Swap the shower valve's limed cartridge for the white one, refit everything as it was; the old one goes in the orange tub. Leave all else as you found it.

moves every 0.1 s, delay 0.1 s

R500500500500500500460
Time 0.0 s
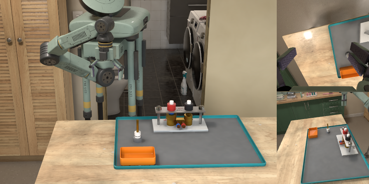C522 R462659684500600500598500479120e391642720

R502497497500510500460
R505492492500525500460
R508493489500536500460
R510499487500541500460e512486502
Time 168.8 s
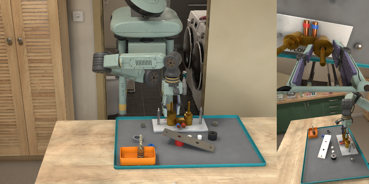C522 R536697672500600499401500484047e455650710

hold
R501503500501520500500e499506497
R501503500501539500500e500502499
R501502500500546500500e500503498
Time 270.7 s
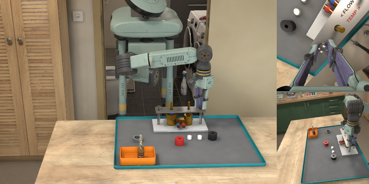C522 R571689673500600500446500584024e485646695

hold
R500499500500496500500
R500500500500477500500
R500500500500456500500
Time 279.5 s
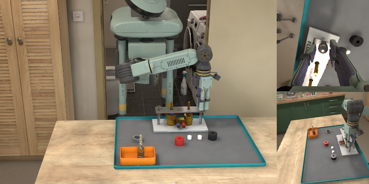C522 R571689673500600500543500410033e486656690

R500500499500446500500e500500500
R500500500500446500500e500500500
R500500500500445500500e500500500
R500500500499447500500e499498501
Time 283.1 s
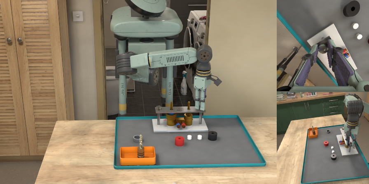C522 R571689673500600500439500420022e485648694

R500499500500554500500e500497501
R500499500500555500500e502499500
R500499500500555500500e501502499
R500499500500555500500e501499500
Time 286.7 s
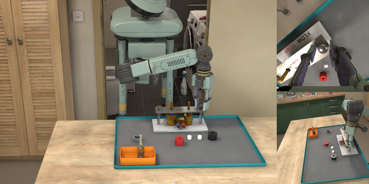C522 R571689673500600500592500462033e487657689

R500499500500447500500e500498501
R500500500500446500500e500500500
R500500499500446500500e500499500
R500500500500449500500e500499500
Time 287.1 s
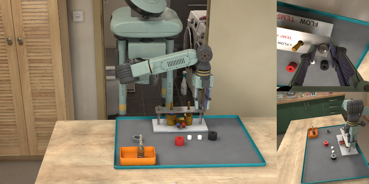C522 R571689673500600500591500541033e487656689

R500500500500468500500
R500500500500489500500
hold
R501500500500500500466
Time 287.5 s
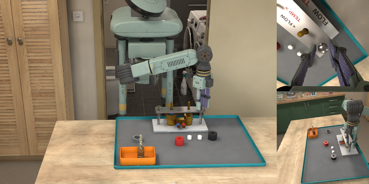C522 R571689673500600500568500573034e487657689

hold
hold
hold
hold
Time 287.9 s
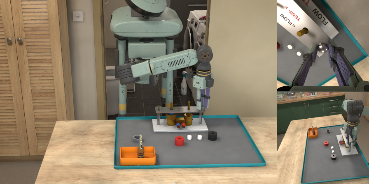C522 R571689673500600500568500573024e487657689

hold
hold
hold
R500500501500504500500
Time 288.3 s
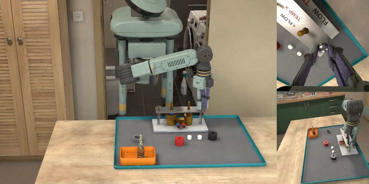C522 R571689673500600500569500573022e487657689

R500500501500522500500
R500500501500541500500
R500500501500550500500
R500500501500553500500e496478512
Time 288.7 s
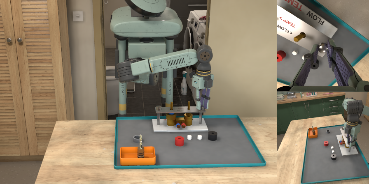C522 R571689673500600500588500548022e486654691

R500500501500553500500e497486508
R500500501500553500500e499494504
R500500501500553500500e500500500
R500500501500553500500e500500500
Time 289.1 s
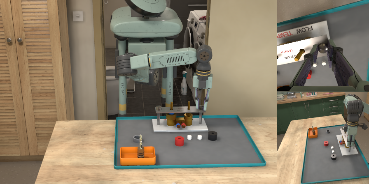C522 R571689673500600500596500470022e485648694

R500500501500553500500e500503498
R500500501500553500500e500499501
R501500501500552500500e500501500
R501500501500553500500e500498501
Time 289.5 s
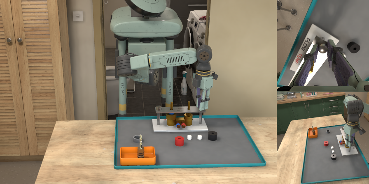C522 R571689673500600500536500407022e485648694

R501500501500552500500e500500499
R501500501500551500500e500498501
R501500500500552500500e500501500
R501500500500553500500e499501500
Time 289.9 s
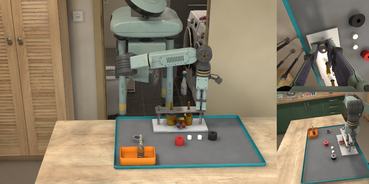C522 R571689673500600500468500405022e485647694

R501500500500552500500e501503498
R501500500500552500500e500500500
R501500500500552500500e500500500
R501500500500553500500e500498501
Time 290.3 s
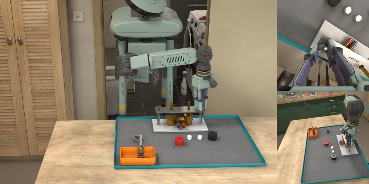C522 R571689673500600500410500456022e485648694

R500500500500552500500e500500500
R500500500500552500500e500504498
R500500500500552500500e500501499
R500500500500550500500e500498501
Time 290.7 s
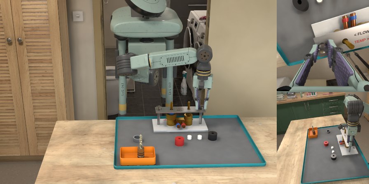C522 R571689673500600500406500534023e485648694

R500500501500543501500e502501499
R500500501501531501500
R501500501501517500500
hold
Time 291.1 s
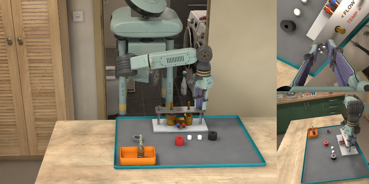C522 R571689673500600500442500582023e485648694

hold
R501500501500502499517
hold
hold
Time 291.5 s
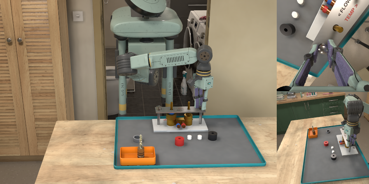C522 R571689673500600500447500585023e485648694

hold
hold
hold
hold
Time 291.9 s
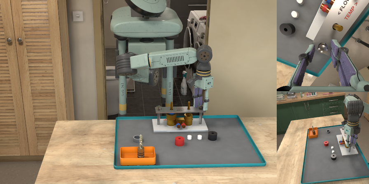C522 R571689673500600500447500585040e485648694

hold
R499483499500498500500
R498467496500493500500
R491467487500476501500
R484478476500458501518e502512493
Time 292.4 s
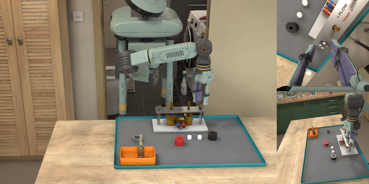C522 R569679670500600500434500575039e487645695

R481491470500449500500
R480500469500447500500
R480506470500448500500
R481510471499449500500e495515495
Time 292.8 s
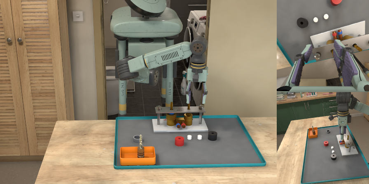C522 R562677659500600500401500516057e486652692

R481514471499449501500e493509499
R481515472499449501500e491502502
R482517472500449500500e491503502
R481520471500448500500e492503502
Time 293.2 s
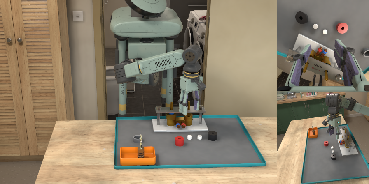C522 R552684645500600500425500434057e482657691

R480526470499447500500e491509500
R481530470499448500500e492508500
R485532476499459500500e493510499
R489532484499470500500
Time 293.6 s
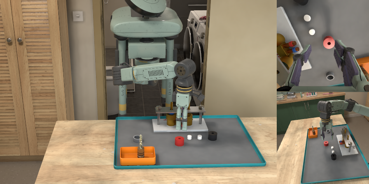C522 R545695634500600500482500402057e480659691

R494522492500483500500
R498508497
hold
hold
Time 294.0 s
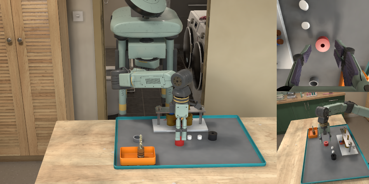C522 R542702630500600500503500400057e478664690

R501511501
R500521501500500500488
R500521500
R500514500
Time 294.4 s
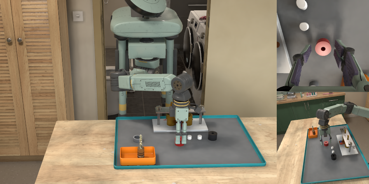C522 R542708631500600500503500400057e477666690

R500506501
hold
hold
R500500500500500500460
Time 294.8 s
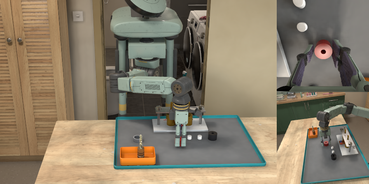C522 R542711631500600500503500400046e476668689

R500500500500500500460
R500500500500500500460
R500500500500500500490
R500500500500500500490
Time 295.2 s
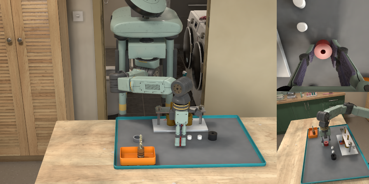C522 R542711631500600500503500400038e476668689

R500500500500500500490
hold
hold
hold
